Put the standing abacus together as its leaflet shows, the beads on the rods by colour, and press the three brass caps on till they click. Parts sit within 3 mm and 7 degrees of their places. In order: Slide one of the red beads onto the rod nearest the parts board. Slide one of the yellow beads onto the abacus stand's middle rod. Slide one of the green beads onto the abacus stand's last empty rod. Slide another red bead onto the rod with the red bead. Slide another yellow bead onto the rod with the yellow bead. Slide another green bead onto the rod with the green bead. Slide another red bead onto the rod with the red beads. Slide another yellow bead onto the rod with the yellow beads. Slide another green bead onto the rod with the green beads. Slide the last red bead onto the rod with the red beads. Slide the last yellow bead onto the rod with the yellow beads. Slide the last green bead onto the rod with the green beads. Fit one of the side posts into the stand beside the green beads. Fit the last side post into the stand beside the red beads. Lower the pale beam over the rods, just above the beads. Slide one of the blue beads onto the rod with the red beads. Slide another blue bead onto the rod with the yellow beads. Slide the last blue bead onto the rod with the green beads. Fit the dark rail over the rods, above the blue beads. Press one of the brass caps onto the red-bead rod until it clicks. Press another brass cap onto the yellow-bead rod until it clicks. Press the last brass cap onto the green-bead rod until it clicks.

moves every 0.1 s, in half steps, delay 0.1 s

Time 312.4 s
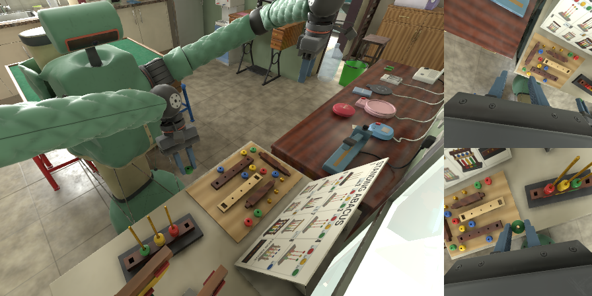C545 R476622350522593470419501441027e380541277 L571579413500600500442500419044e547564530

R438446400e371538461
R436454396e370548466
R434460395e374556471
R434470395e381564475
R436478396e387570480
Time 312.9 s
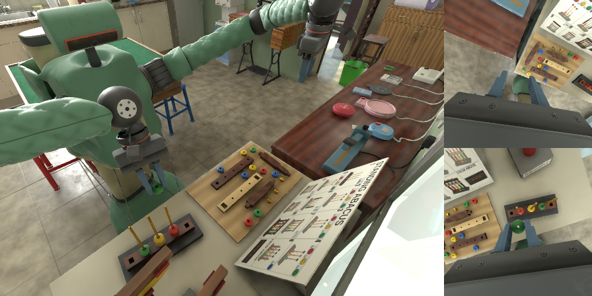C545 R462612326522593470419501442027e350550270 L571579413500600500442500419044e547565530

R438490403e398572485
R450506421
R468518448
R486522478
R497518498
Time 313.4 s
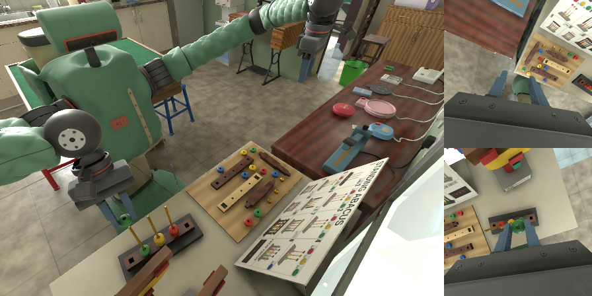C545 R450613306522593470419501442027e325568266 L571579412500600500442500419044e547565530

hold
hold
hold
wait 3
R500498503
hold
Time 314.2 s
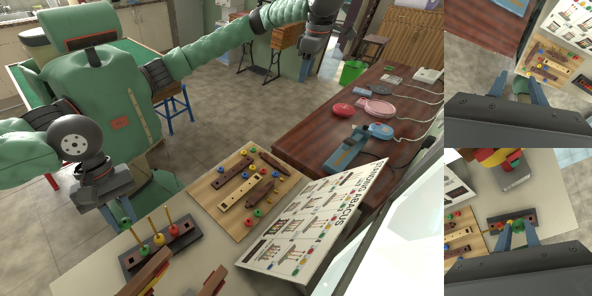C545 R450615306522593470419500442027e325568266 L571579413500600500442500419044e547565530

hold
hold
R499508504
R499520504
R499528502
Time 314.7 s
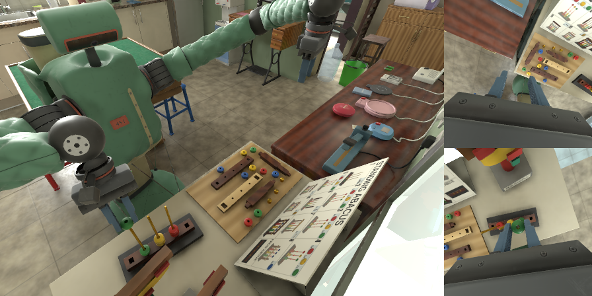C545 R450617307522593470419500442027e326569265 L571579413500600500442500419044e547565530

R499532502
R499548502e512510494
R499566502e513516492
R499582502e512524489
R499594502
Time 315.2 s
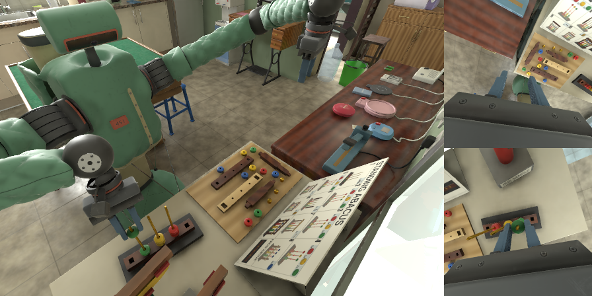C545 R450629306522593470419500442027e327572264 L571579413500600500442500419044e547564530

R499594502
R499586502
R498564503e520516492
R498542503e518506495
R498518503e514504498
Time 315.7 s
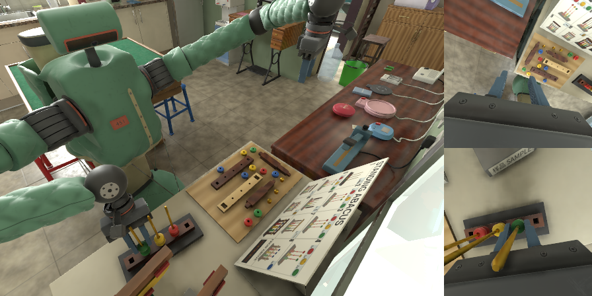C545 R450651306522593470419500442027e330579261 L571579412500600500442500419044e547564530

R499506502
hold
hold
R499496502500500500510
hold
hold
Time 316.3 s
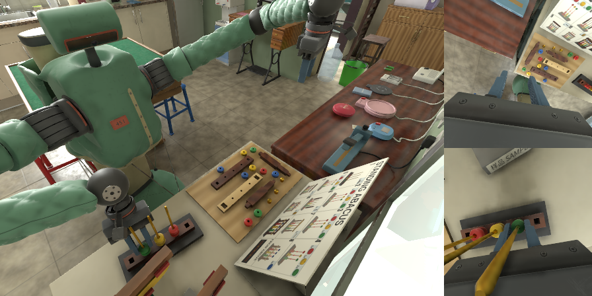C545 R450652306522593470419500442027e330580261 L571579413500600500442500419044e547565530

hold
R499492502
R499472502
R499446502
R499410502e496468509
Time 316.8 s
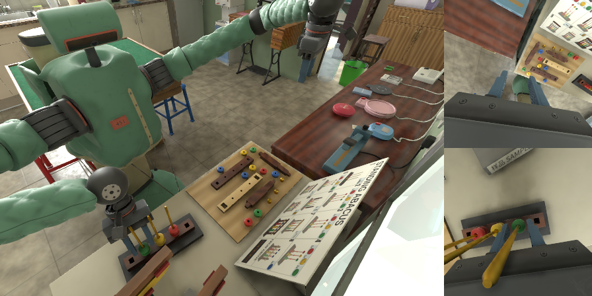C545 R450651306522593470419500442037e330580261 L571579413500600500442500419044e547565530

R499386502e494460513
R499372502e494454515
R500376503e501456516
R513400506
R529432511
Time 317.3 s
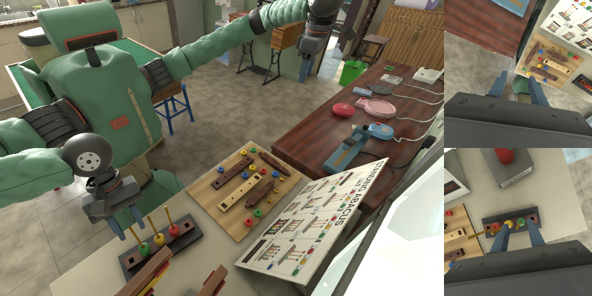C545 R450620307522593470419500442037e327568265 L571579413500600500442500419044e547565530

R566462521
R598486532e625438507
R621504540e648436511
R624514543498500499500e651448515
R622524542e649466517
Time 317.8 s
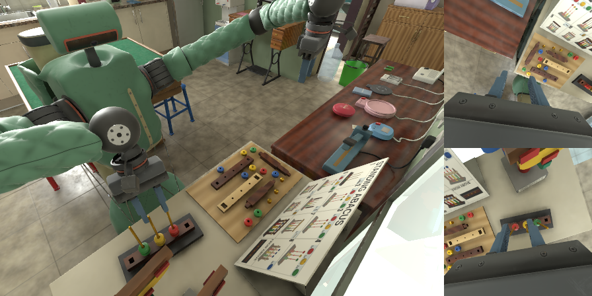C545 R469614312521593470419500442037e348556267 L571579412500600500442500419044e547565530

R622532542e652478521
R617540538e643492522
R614546536e639502524
R612556535e638514526
R608566534e634524528
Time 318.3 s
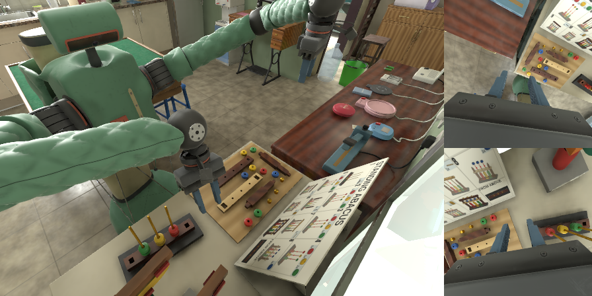C545 R500623323521593469419499442037e383550273 L571579413500600500442500419044e547565530

R599578533e625536527
R585586528e613546523
R561590518e589550516
R535582510e563546507
R515564503
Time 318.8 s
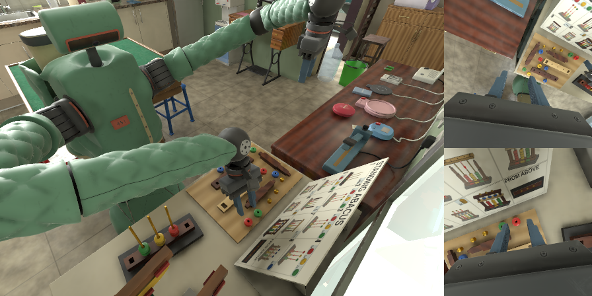C545 R524643330521593469419499442037e411557279 L571579413500600500442500419044e547564530

R502538501
R497520498
hold
hold
hold
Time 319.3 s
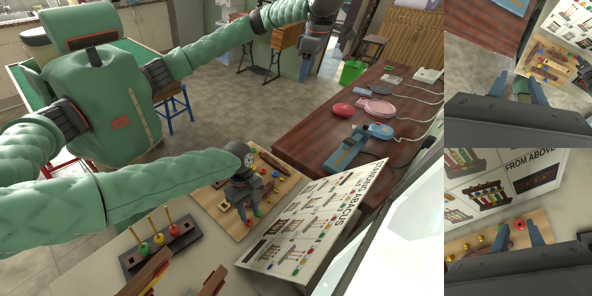C545 R527654331522593469419500442037e416562279 L571579413500600500442500419044e547564530

hold
hold
R496496499
hold
R496496499
R497498498
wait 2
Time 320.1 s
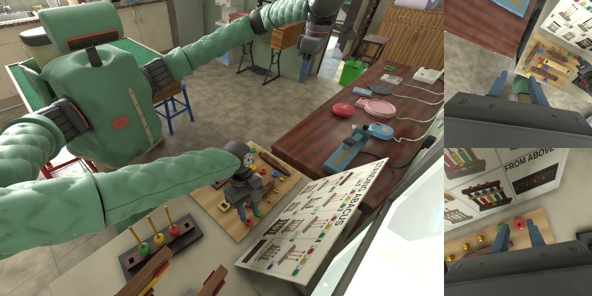C545 R526654331522593469419500442037e415562279 L571579413500600500442500419044e547564530

R497512500
R498528503
R498534503
R497530500
R497526500
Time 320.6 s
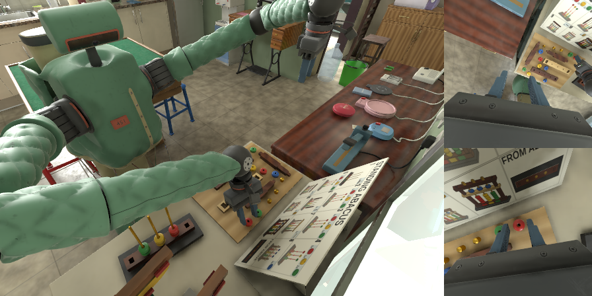C545 R526658331522593469419500442037e417564279 L571579413500600500442500419044e547564530

R497522500e517514504
R497512500e514510505
hold
hold
hold
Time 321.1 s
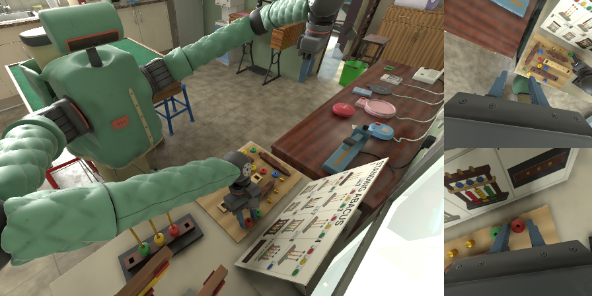C545 R526663331522593469419500442037e418566279 L571579413500600500442500419044e547564530

R498498499500500500463
hold
hold
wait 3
R497492500
R497486500
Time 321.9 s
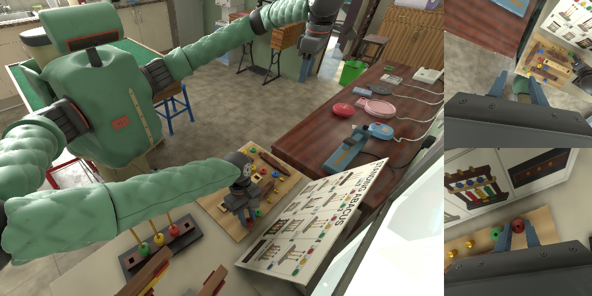C545 R526663331522593469419500442027e418566279 L571579413500600500442500419044e547564530

R496468499
R496442499
R487412498e479466502
R472386495e458452500
R449374489e439450494
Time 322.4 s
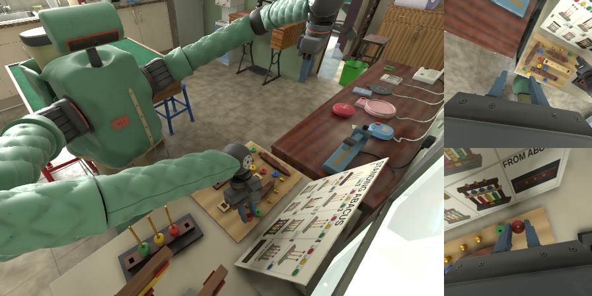C545 R525653331522593469419500442026e415561279 L571579413500600500442500419044e547564530

R429380487e423458488
R412390483e411464484
R402404480e403472481
R393416479e397482479
R384426477e388490478
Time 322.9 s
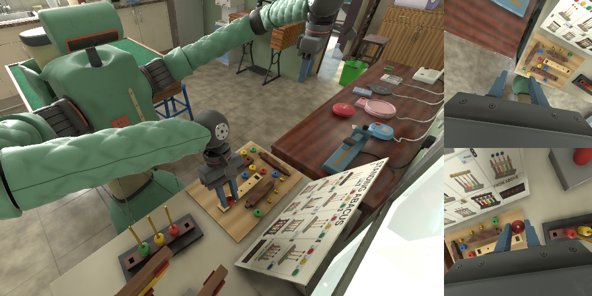C545 R508625327523592469419500442026e392549275 L571579413500600500442500419044e547564530

R378438476e384502477
R372450474e377514477
R380472477e390524479
R399496481e411532481
R432514486
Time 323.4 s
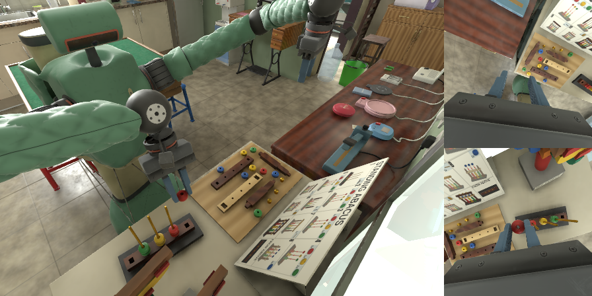C545 R477611321523592469419501442026e359549270 L571579413500600500442500419044e547564530

R466526493
R490520500
R497510500
hold
hold
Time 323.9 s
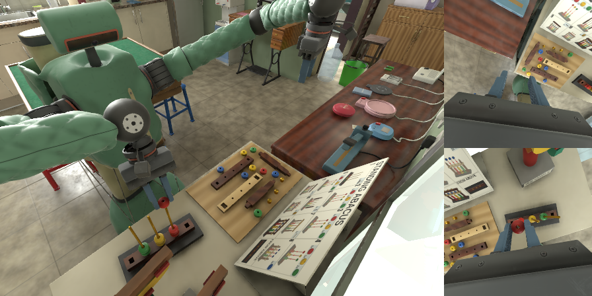C545 R469615319522593469419500442026e351554268 L571579413500600500442500419044e547564530

hold
hold
hold
R500498503
hold
R499498502
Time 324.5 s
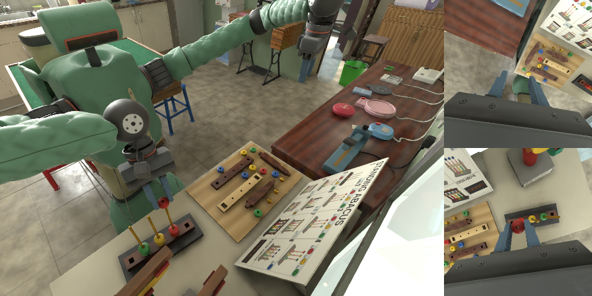C545 R469615320522593469419500442026e351554268 L571579413500600500442500419044e547564530

hold
hold
R497508500
R497520500
R497526500
R498528499
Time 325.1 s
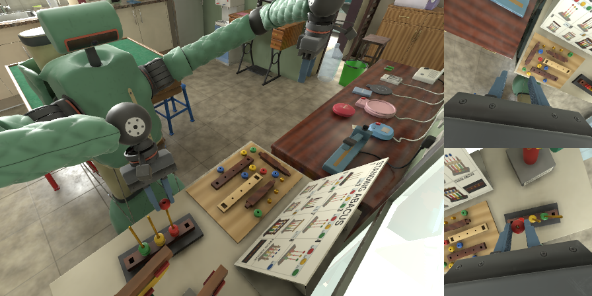C545 R469618320522593469419500442026e352555267 L571579413500600500442500419044e547564530

R497538500e515514493
R497554500e517518493
R497572500e522526489
R498586499e528534485
R497586500e530536485
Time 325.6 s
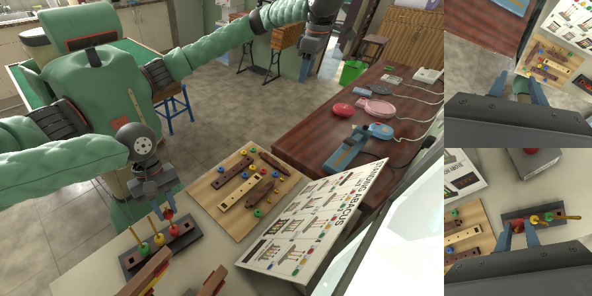C545 R469632319522593469419500442026e354559265 L571579413500600500442500419044e547565530

R497580500e529536486
R498556499e524528490
R497540500e519520494
R497518500
hold
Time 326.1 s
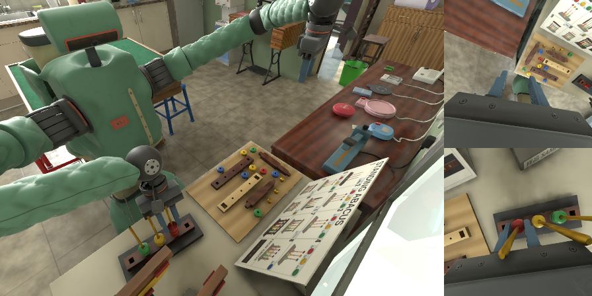C545 R469648320522593469419500442026e359566263 L571579413500600500442500419044e547565530

hold
hold
R499496502500500500511
hold
hold
hold
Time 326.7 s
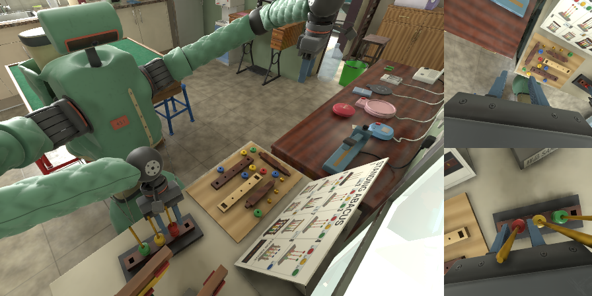C545 R469648320522593469419500442037e359566263 L571579413500600500442500419044e547565530

R497494500
R497474500
R497448500
R499412502e486472510
R499388502e481458516
R499378502e482456519
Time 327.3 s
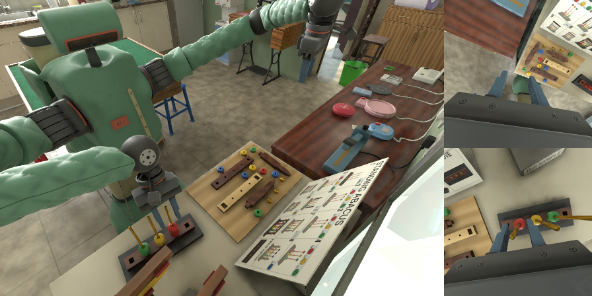C545 R469636320522593469419500442037e357563264 L571579413500600500442500419044e547565530

R500388503e490462518
R515416518e517462517
R533446533e552460519
R558474560e597454526
R578492581e626452532
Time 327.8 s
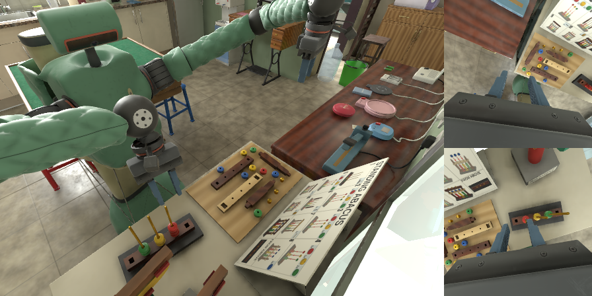C545 R473614324522593469419500442037e357551269 L571579413500600500442500419044e547565530

R588504593e645456540
R592510596e648466547
R587518592e643478551
R587524592e642486555
R585528591e638494557
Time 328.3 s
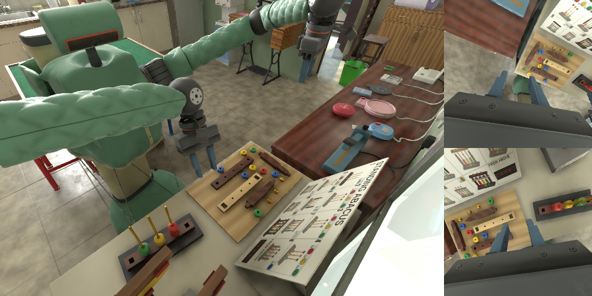C545 R496617348521593469419499442037e389540280 L571579413500600500442500419044e547565530

R585534588e634504560
R583538587e630512562
R581544586e626520564
R581552586e624528567
R578560581e617538567
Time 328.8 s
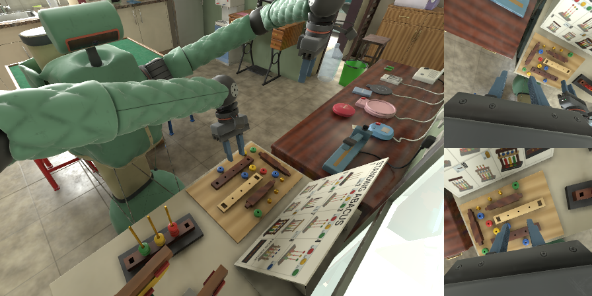C545 R520629373521593469419499442037e428540300 L571579413500600500442500419044e547564530

R574570576e612548566
R565578565e602554559
R546580547e582554543
R527576528e561552528
R509556511
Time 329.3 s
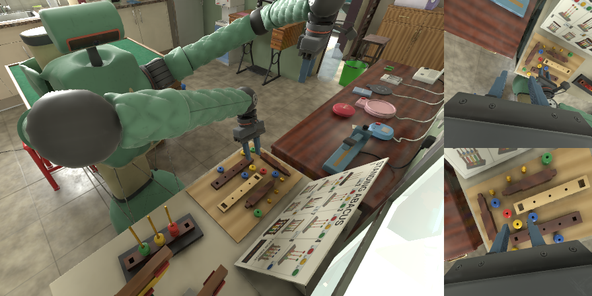C545 R535647388521593469419499442037e447548312 L571579413500600500442500419044e547564530

R500536503
R498514499
hold
hold
hold
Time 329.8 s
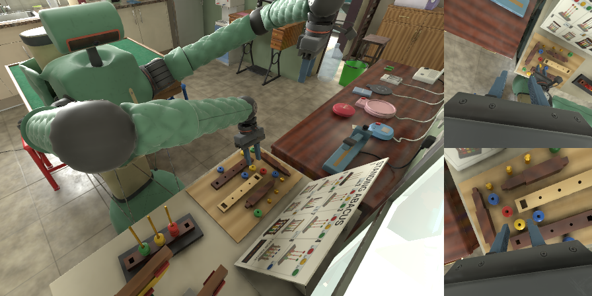C545 R536654389522593469419500442037e452553314 L571579413500600500442500419044e547564530

hold
hold
hold
R497496498
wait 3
R496512502500500500504
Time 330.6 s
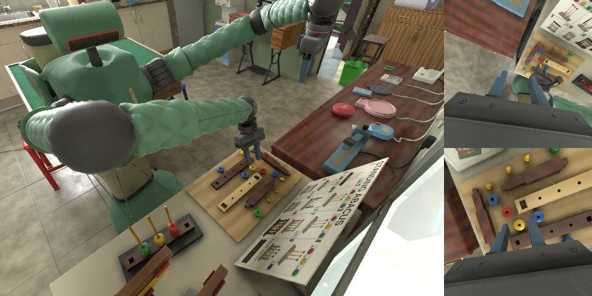C545 R536654388522593469419500442037e451553314 L571579413500600500442500419044e547564530

R496528502
R496534502
R497528500
R497524500
R496522499
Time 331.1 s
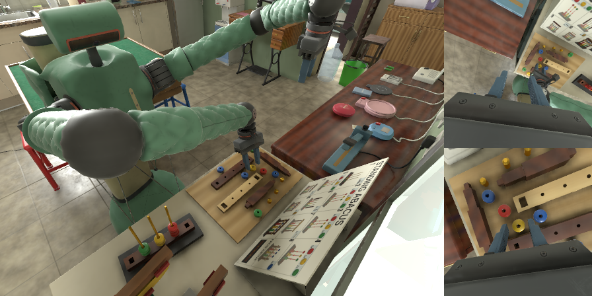C545 R535661389522593469419500442041e454557314 L571579413500600500442500419044e547564530

R496514499
R497504500
hold
hold
R498496499500500500460
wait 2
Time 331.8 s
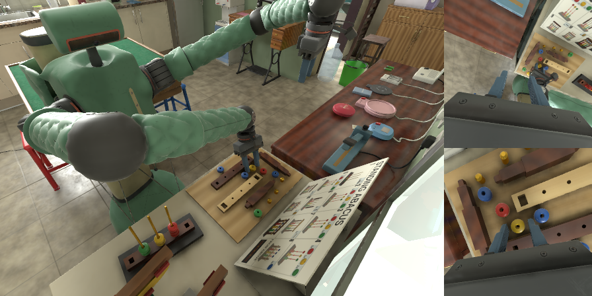C545 R535663389522593469419500442041e455558314 L571579413500600500442500419044e547564530

hold
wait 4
R497496500
R497490500
R497480500
R497454498e492482501
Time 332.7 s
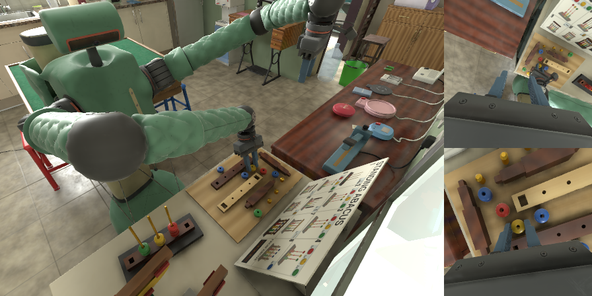C545 R535663389522593469419500442027e454557314 L571579413500600500442500419044e547564530

R492428494
R476400478
R457392460
R438396442
R426406428e406460442
